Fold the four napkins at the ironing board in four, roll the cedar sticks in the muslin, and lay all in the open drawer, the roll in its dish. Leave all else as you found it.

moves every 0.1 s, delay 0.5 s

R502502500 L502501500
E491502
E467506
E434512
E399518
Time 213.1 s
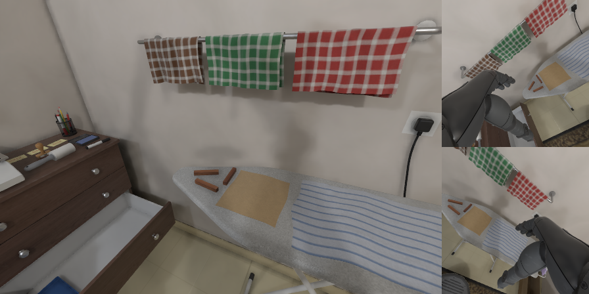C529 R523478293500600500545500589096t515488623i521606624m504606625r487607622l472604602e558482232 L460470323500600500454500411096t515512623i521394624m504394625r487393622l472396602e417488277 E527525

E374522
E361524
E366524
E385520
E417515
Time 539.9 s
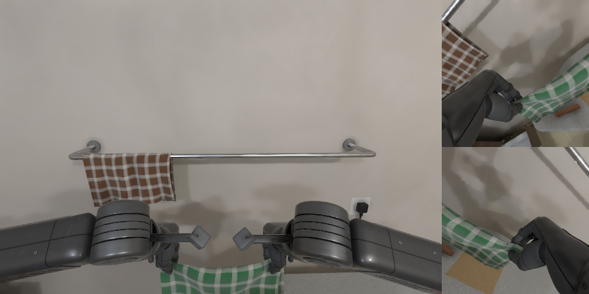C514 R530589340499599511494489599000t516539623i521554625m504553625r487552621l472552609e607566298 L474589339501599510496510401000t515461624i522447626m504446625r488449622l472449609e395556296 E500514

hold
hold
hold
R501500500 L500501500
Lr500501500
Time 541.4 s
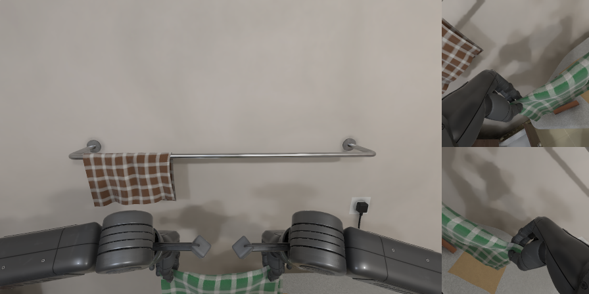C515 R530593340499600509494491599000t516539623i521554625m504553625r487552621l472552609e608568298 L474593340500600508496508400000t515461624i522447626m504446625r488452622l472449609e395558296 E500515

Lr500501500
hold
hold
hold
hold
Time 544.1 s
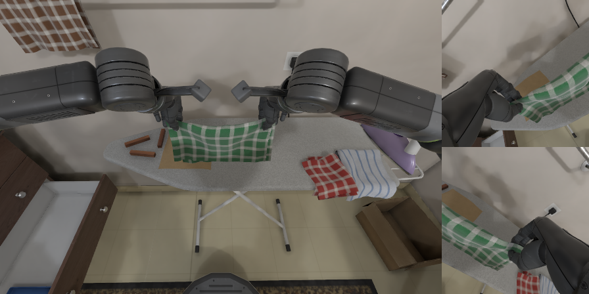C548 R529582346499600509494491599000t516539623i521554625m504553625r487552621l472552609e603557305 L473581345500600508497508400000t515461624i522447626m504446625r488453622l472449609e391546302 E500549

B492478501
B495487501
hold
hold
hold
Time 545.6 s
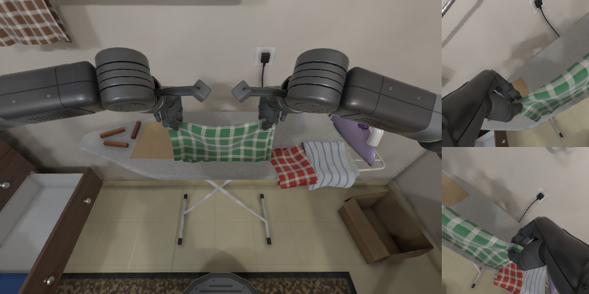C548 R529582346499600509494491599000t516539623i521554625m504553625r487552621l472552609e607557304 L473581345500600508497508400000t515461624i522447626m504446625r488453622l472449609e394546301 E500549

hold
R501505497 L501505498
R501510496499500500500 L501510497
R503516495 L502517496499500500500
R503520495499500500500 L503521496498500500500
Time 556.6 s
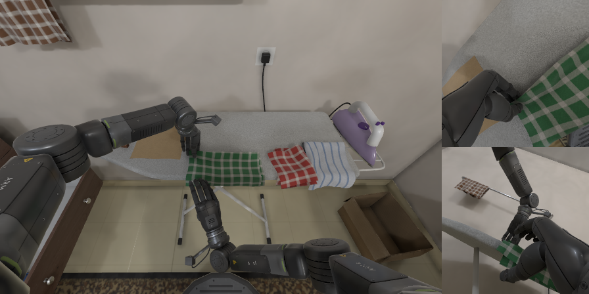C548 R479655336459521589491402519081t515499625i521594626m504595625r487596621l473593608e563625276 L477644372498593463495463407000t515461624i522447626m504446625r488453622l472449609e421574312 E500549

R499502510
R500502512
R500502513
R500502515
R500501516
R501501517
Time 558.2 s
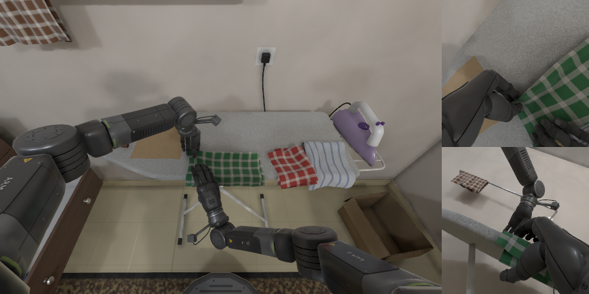C548 R478655352459521589491402519081t515499625i521594626m504595625r487596621l473593608e556621281 L477644372498593463495463407000t515461624i522447626m504446625r488453622l472449609e421574312 E500549

R500492488
R500492490
R500491492
R501492495
R501494497
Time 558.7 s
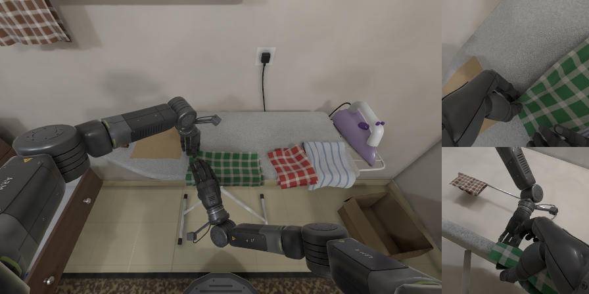C548 R478648351459521589491402519081t515499625i521594626m504595625r487596621l473593608e562620283 L477644372498593463495463407000t515461624i522447626m504446625r488453622l472449609e421574312 E500549

hold
hold
hold
R500500499
hold
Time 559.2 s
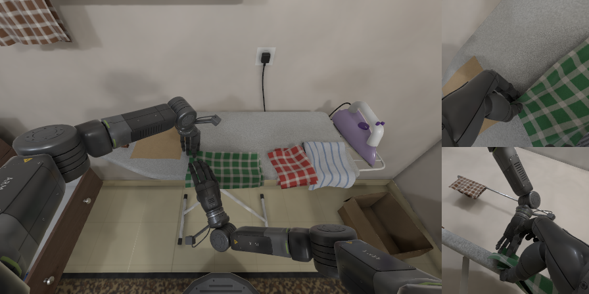C548 R479644347459521589491402519081t515499625i521594626m504595625r487596621l473593608e566620282 L477644372498593463495463407000t515461624i522447626m504446625r488453622l472449609e421574312 E500549

Rt500503500i500497500m500495500r500495500l499495502
Rl499494501
R500502499t500504500m500495500r500495500l499494501
Rt500503500i500497500m500495500r500495500l500496500
Rt500503500i500497500m500495500r500495500l500495500
Rt500503500m500495500r500495500l500495500
Rt500503500i500497500m500495500r500495500l500495500
Rt500503500i500497500m500495500r500495500l500496500
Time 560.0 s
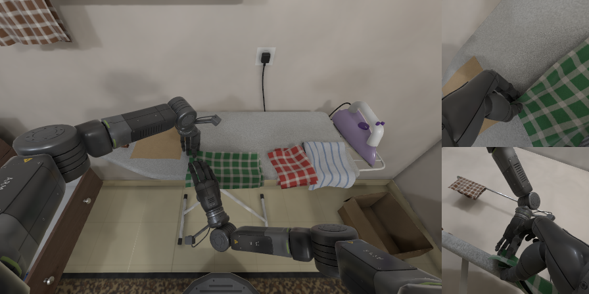C548 R478643347458520589491402518076t515501625i521592626m504591625r487592621l473589609e567620282 L477644372498593463495463407000t515461624i522447626m504446625r488453622l472449609e421574312 E500549

Rt500503500m500495500r500495500l500495500
Rt500503500i500497500m500495500r500495500l500495500
Rt500503500i500497500m500495500r500495500l500495500
Rt500504500i500497500m500495500r500495500l500495500
Rt500504500i500496500m500495500r500495500l500495500
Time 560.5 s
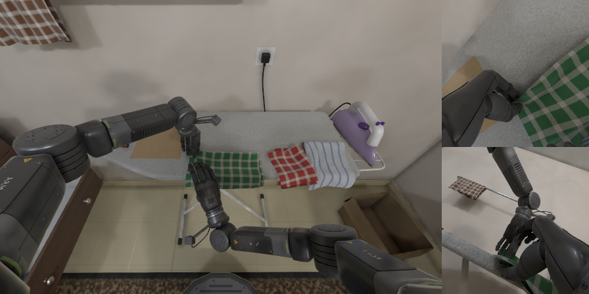C548 R478643347459520589491402518066t515505625i521588626m504584625r487585621l473581609e566620282 L477644372498593463495463407000t515461624i522447626m504446625r488453622l472449609e421574312 E500549

Rt500504500i500496500m500495500r500495500l500495500
Rt500505500i500496500m500495500r500495500l500495500
Rt500505500i500495500m500495500r500495500l500495500
Rt500505500i500495500m500495500r500495500l500495500
Rt500505500i500495500m500495500r500495500l500495500
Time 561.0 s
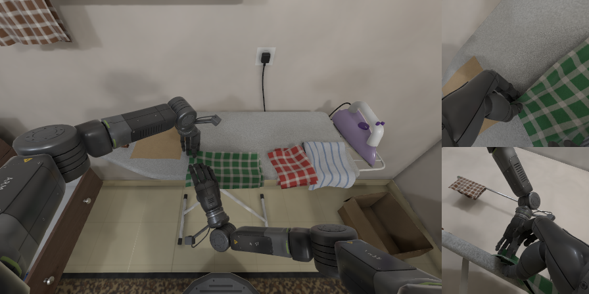C548 R478643347459520589491402518056t515509625i521584626m504576625r487577621l473574609e566620282 L477644372498593463495463407000t515461624i522447626m504446625r488453622l472449609e421574312 E500549

Rt500506500i500494500m500495500r500495500l500495500
Rt500506500i500494500m500495500r500495500l500495500
Rt500507500i500494500m500495500r500495500l500495500
Rt500507500i500493500m500495500r500495500l500495500
Rt500508500i500493500m500495500r500495500l500495500
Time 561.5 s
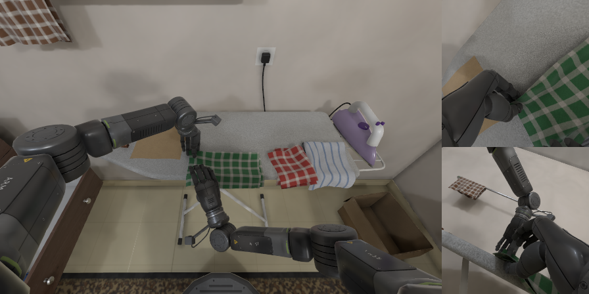C548 R478643347458520589491402518042t515516625i521577626m504569625r487570621l473566609e566620282 L477644372498593463495463407000t515461624i522447626m504446625r488453622l472449609e421574312 E500549

Rt500508500i500493500m500495500r500495500l500495500
Rt499509499i500493500m500495500r500495500l500495500
Rt499510499i500493500m500495500r500495500l500495500
R501500501t499510499i500493500m500495500r500495500l500495500
Rt500507500i500493500m500495500r500495500
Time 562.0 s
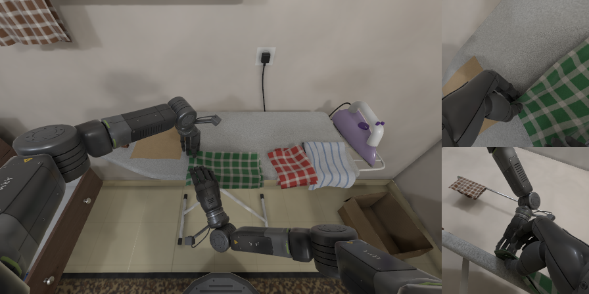C548 R478643347458521589491402519027t515522625i521568626m504561625r487562622l473558609e566620282 L477644372498593463495463407000t515461624i522447626m504446625r488453622l472449609e421574312 E500549

Rt500506500i500493499m500495500r500495500
Rt500506500i500492499m500495500r500495500
Rt500506500i500493499r500495500
Rt500508499m500497499
Rt500507498i500497499
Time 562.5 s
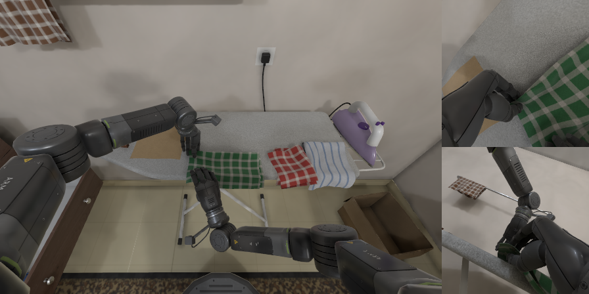C548 R478643347459521589491402519007t515534625i521558626m504553626r487555622l473551610e566620282 L477644372498593463495463407000t515461624i522447626m504446625r488453622l472449609e421574312 E500549

Rt501513496i499494498m500495498
Rt501518494i499491497m500494497
Rt502521493i499490496m500493497
hold
R500501499
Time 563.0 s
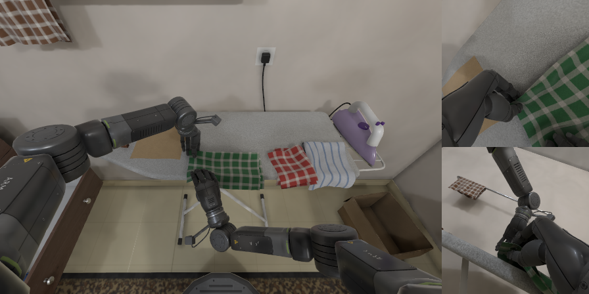C548 R478643347458520589491402518000t515537626i521551626m504549627r487547622l473549609e567620282 L477644372498593463495463407000t515461624i522447626m504446625r488453622l472449609e421574312 E500549

R500502499
R500503498t501519493
R501503498
R501503498
hold
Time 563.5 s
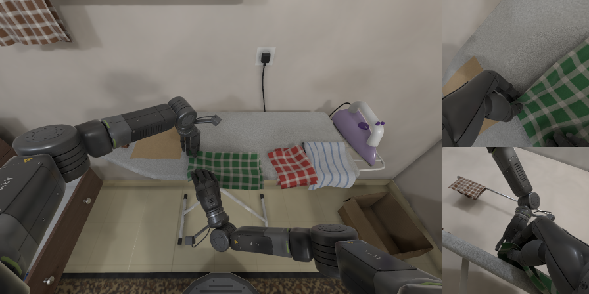C548 R478643347459520589491402518000t515539626i521551626m503548626r487547622l473549609e567620282 L477644372498593463495463407000t515461624i522447626m504446625r488453622l472449609e421574312 E500549

R500503498
hold
R500503498
R501502499500501500500
R501503498
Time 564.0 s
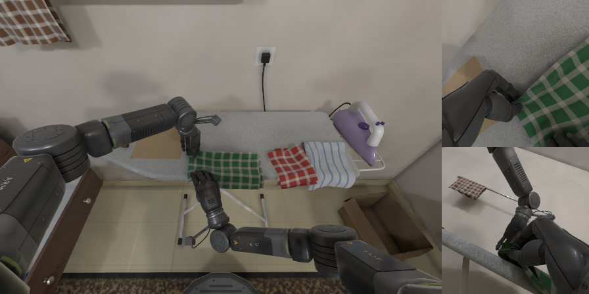C548 R479644347459520589491402518000t515539626i521551626m503548626r487547622l473549609e566621282 L477644372498593463495463407000t515461624i522447626m504446625r488453622l472449609e421574312 E500549

hold
R500503498
hold
R500503499
R500502499
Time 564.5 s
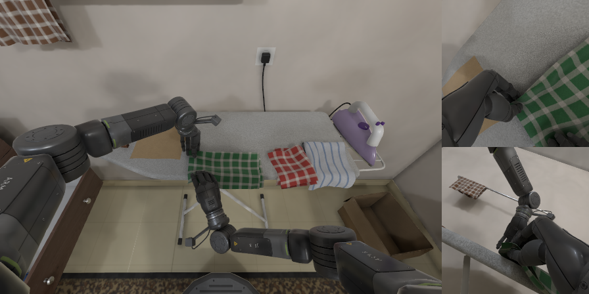C548 R479645347459521589491402519000t515539626i521551626m503548626r487547622l473549609e566621282 L477644372498593463495463407000t515461624i522447626m504446625r488453622l472449609e421574312 E500549

R500503498
hold
R501503498
hold
R501503499
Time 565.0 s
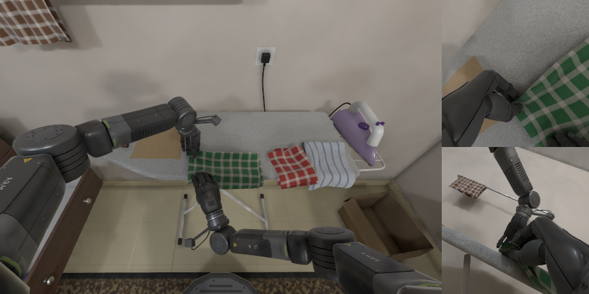C548 R479646346459521589491402519000t515539626i521551626m503548626r487547622l473549609e565621281 L477644372498593463495463407000t515461624i522447626m504446625r488453622l472449609e421574312 E500549

R500503499
hold
R500502498
hold
hold
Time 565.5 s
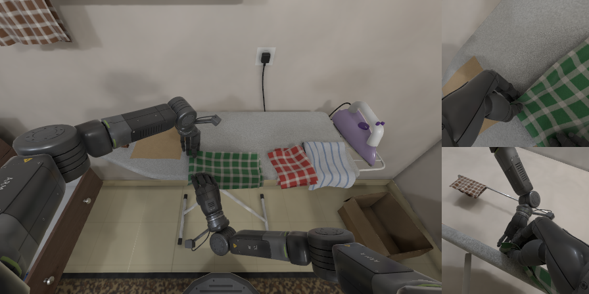C548 R479647346459521589491402519000t515539626i521551626m503548626r487547622l473549609e565622281 L477644372498593463495463407000t515461624i522447626m504446625r488453622l472449609e421574312 E500549

R501502499
hold
hold
hold
hold
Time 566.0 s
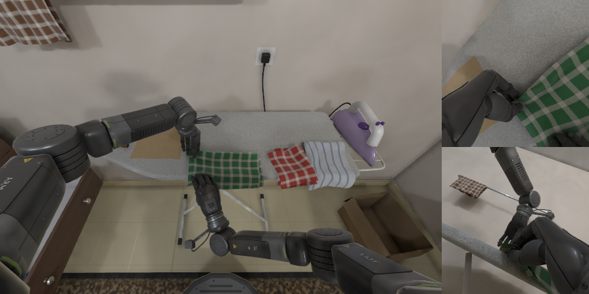C548 R479647346459520589491402519000t515539625i521551626m503548627r487547622l473549609e564622281 L477644372498593463495463407000t515461624i522447626m504446625r488453622l472449609e421574312 E500549

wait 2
R501497500500500502500 L501496500499500501500
R502492500499500505500e504497505 L502491500498500502500
R503485500500500508500 L504484501498500504500
R503480501500499511500 L505480501498500506500
R503476501500499512500 L505474501498500507500e513480508
R503473501500500512500 L504473501498500507500e512478507
R502472500500500512500 L504471501499500507500
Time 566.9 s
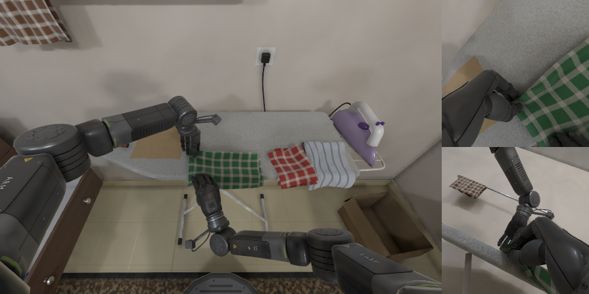C548 R479647346459520589493402519000t515539625i521552626m503548627r487547622l473549609e565622281 L477643372497592462495462408000t515461624i522447626m504446625r488453622l472449609e422573313 E500549

R502472501500500512500 L503472501500500508500
R502473501501500512500 L503471501500500508500
R502472501501501512500 L503471500500500507500
R501472500501500512500 L503471500500500507500
R501472500500500512500 L503471500500500508500
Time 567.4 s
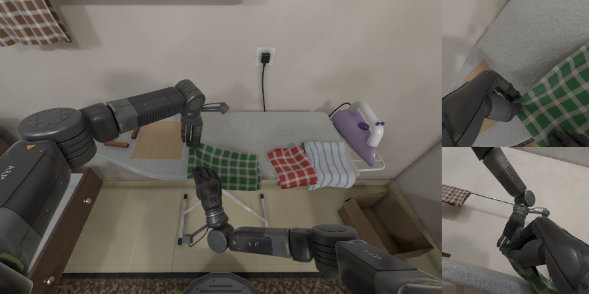C548 R480635346455513589511403519000t515539625i521552626m503548626r487547622l473549609e567620282 L478631373488590459499459409000t515461624i522447626m504446625r488453622l472449609e427566316 E500549

R501473500500500512500 L502472501500500508500
R501472500500500511500 L502472500500500507500
R500472500501500509500e500499502 L500472500500500506500e510479501
R499473500501500508500e498496508 L500473500500500505500
R497473500500500508500 L498471501500500505500
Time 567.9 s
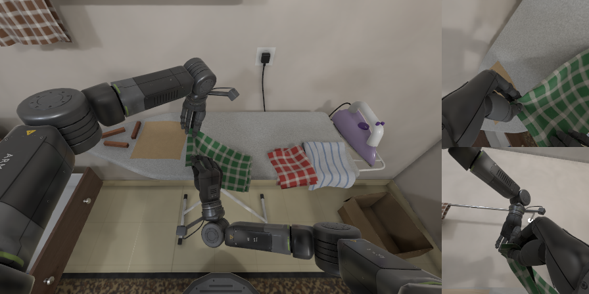C548 R481620347454503589531407519000t515539625i521552626m503548626r487547622l473549609e567620283 L479616374476588459505459409000t515461624i522447626m504446625r488453622l472449609e432558318 E500549

R496473500500500507500 L497472500500500505500
R495472500500500507500 L496472500500500505500
R494472500501500507500 L495473500500500504500
R493472500501500507500 L494472500500500504500
R493473500500500506500 L493473500500500505500
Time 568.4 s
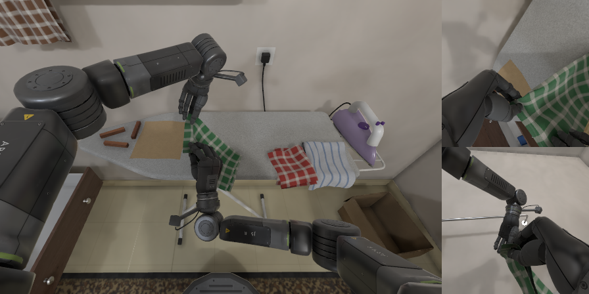C548 R480605348454495589547414519000t515539625i521552626m503548626r487547622l473549609e566619285 L479602374467585459510460409000t515461624i522448626m504446625r488453622l472449609e438549319 E500549

R492475499500500506500 L493475500500500505500
R493478499500500506500e488494507 L494477499500500504500
R494483499500500505500 L495482499500500503500
R496488499500500503500 L496487499
R498494499 L498494499
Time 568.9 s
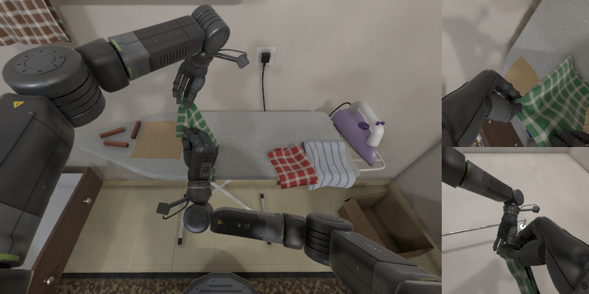C548 R478591348455489589557420519000t516539625i521552626m503548626r487547622l473549609e562617287 L476587375460582459513460409000t515461624i522447626m504446625r488453622l472449609e440541318 E500549

hold
hold
hold
hold
hold
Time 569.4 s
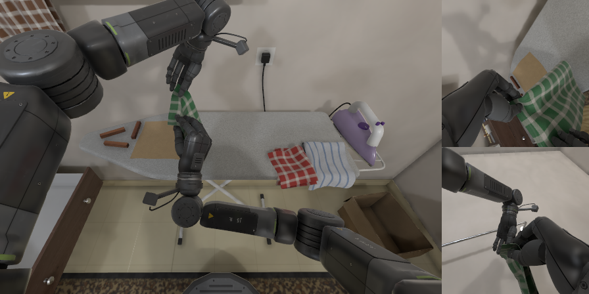C548 R475582348456486589563425520000t516539625i521552626m503548626r487547622l473549609e557616289 L473578375456580459515461409000t515461624i522447626m504446625r488453622l472449609e442536318 E500549

R501501498
hold
hold
hold
hold
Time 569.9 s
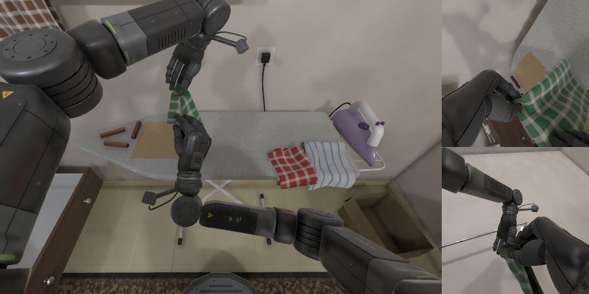C548 R474581348456486589563425519000t516539625i521552626m503548626r487547622l473549609e557616289 L473577375456580458515461409000t515461624i522447626m504446625r488453622l472449609e442536318 E500549

hold
hold
hold
hold
hold
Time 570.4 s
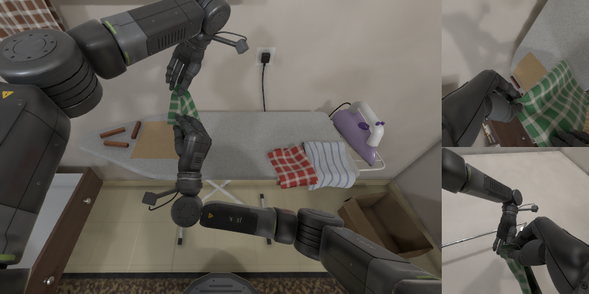C548 R475581348456486589563425519000t516539625i521552626m503548626r487547622l473549609e557616289 L473577375456580458515461409000t515461624i522448626m504446625r488453622l472449609e442536318 E500549

hold
hold
hold
hold
R502503499 L502503499501501501500
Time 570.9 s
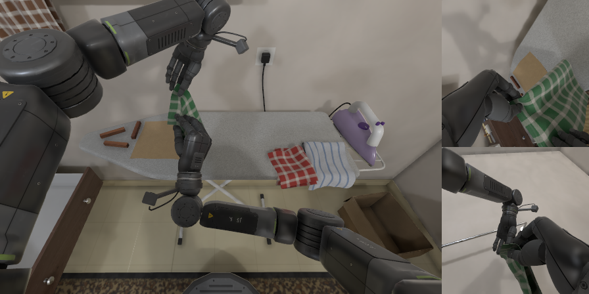C548 R475581348456486589563425519000t516539625i521552626m503548626r487547622l473549609e557616289 L473577375456580458515461409000t515461624i522448626m504446625r488453622l472449609e442536318 E500549

R505506498 L505506499
R508510498 L509511498
R511513498501501501500 L511513498
R513514499 L514514498
R515514499 L515513498501500500500
R517512499 L517512498501500499500e513501500
R519511498 L519511498500500497500
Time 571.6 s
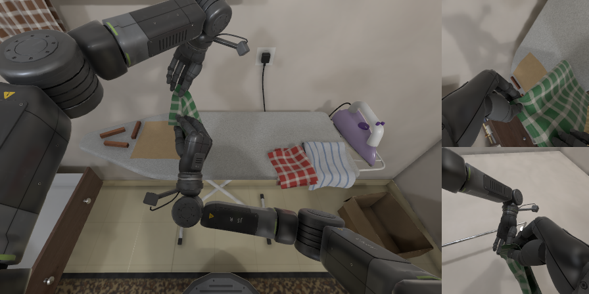C548 R475582348456486589563425519000t516539625i521552626m503548626r487547622l473549609e558616289 L474578375455579459514462409000t515461624i522448626m504446625r488453622l472449609e443536318 E500549

R520509498 L519508499500500496500
R520508499 L520508498500500496500
R521508499 L520507499501500497500
R521508499 L521508498500500497500
R521508499e520497499 L520508499500500496500
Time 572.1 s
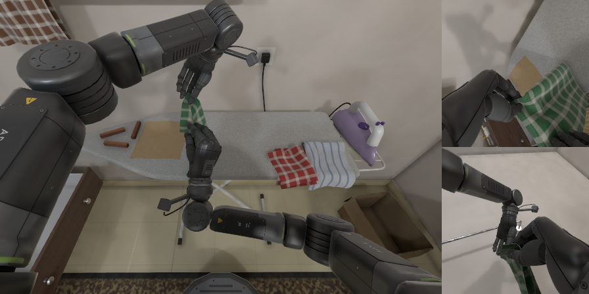C548 R482588348457485589563425518000t516539625i521552626m503548626r487547622l473549609e563618287 L480585375455580460514462409000t515461624i522448626m504446625r488453622l472449609e447539318 E500549

R520508499e519496499 L520509499500501496500
R519510499500500499500 L519509499501501496500
R518511498 L517510498500500496500
R517512498500500498500 L516512498500500496500
R516513499 L516513498500500495500
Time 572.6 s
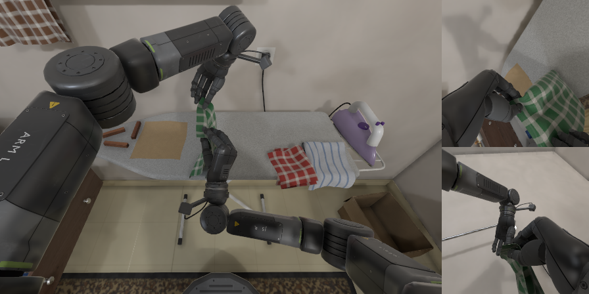C548 R492592348457485589563425518000t516539625i521552626m503548626r487547622l473549609e573618284 L491589375460582460512461409000t515461624i522448626m504446625r488453622l472449609e455542318 E500549

R516514499500500498500 L515513499501500495500
R515515499 L514514499500500496500
R514515499500500498500 L513515499500500496500
R512513499 L512513499500500496500
R510511499 L508510499
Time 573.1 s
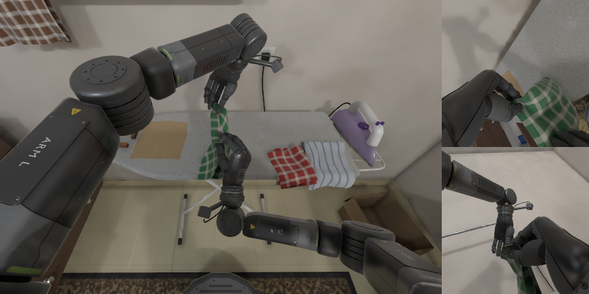C548 R502597348456486589562424519000t516539625i521552626m503548626r487547622l473549609e582617282 L500594375466585460509460409000t515461624i522448626m504446625r488453622l472449609e461545318 E500549

R506508499500500499500 L506508498501500498500
R503505499
L499502499
hold
hold
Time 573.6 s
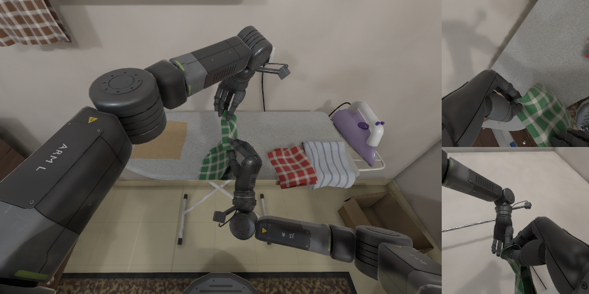C548 R510604348456487589560422519000t516539625i521552626m503548626r487547622l473549609e588616279 L508600375472587460506460409000t515461624i522448626m504446625r488453622l472449609e465549317 E500549

hold
hold
hold
R497500499 L498500499
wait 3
L499500498
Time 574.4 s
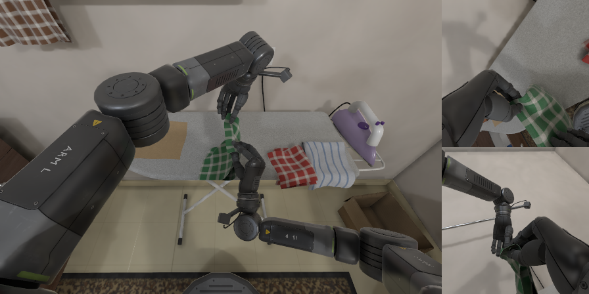C548 R512606348456488589559422519000t516539625i521552626m503548626r487547622l473549609e590616278 L510603375473588460506460408000t515461624i522448626m504446625r488453622l472449609e466550317 E500549

B500499500
B500492500
B500479500
R501501499 B500464500
B500455500
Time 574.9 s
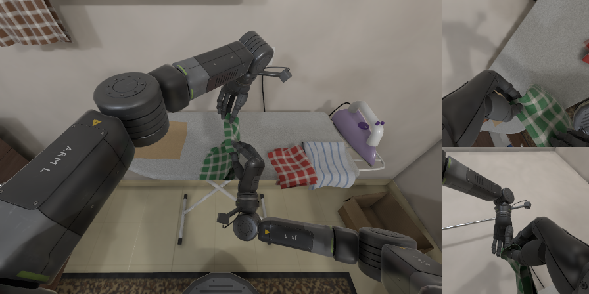C548 R511606348456488589560422519000t516539625i521552626m503548626r487547622l473549609e589616278 L510602375473588460505460408000t515461624i522448626m504446625r488453622l472449609e466550317 E500549

B500453499
B500458499
B499469500
B499485501
hold
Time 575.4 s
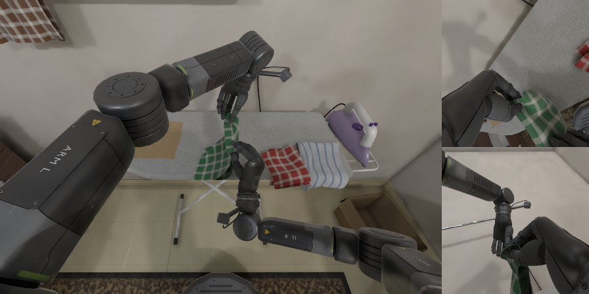C548 R512606348456488589559422519000t516539625i521552626m503548626r487547622l473549609e590616278 L511602375474588460505460408000t515461624i522448626m504446625r488453622l472449609e466550317 E500549

hold
hold
hold
hold
hold
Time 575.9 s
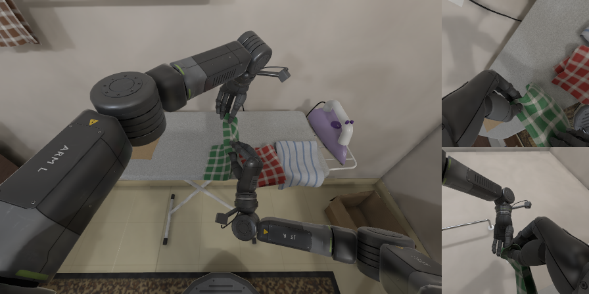C548 R509606348456487589560422519000t516539625i521552626m503548626r487547622l473549609e586616279 L508602375473588460506460408000t515461624i522448626m504446625r488453622l472449609e462550317 E500549

hold
hold
hold
hold
hold
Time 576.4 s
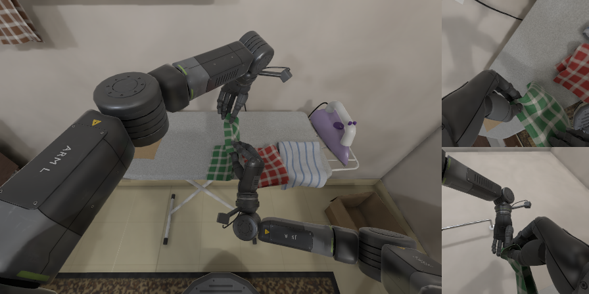C548 R511606348456488589560422519000t516539625i521552626m503548626r487547622l473549609e589616278 L510602375473588460505460408000t515461624i522448626m504446625r488453622l472449609e466550317 E500549

R500500499 L500500498
R496497497 L495497497
R491494495 L490494495
R486491493 L486490493500500501500
R483489492500500501500 L484488492
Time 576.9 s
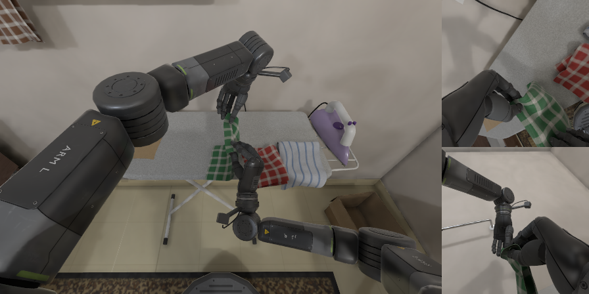C548 R511606348456488589559422519000t516539625i521552626m503548626r487547622l473549609e589616279 L510602375473588460505460408000t515461624i522448626m504446625r488453622l472449609e466550317 E500549

R483487491 L484487491500500501500
R485487490 L484488490499500501500
R488490491 L487489490499500502500
R490492492501500501500 L490491492
R493495494 L493495494500499502500
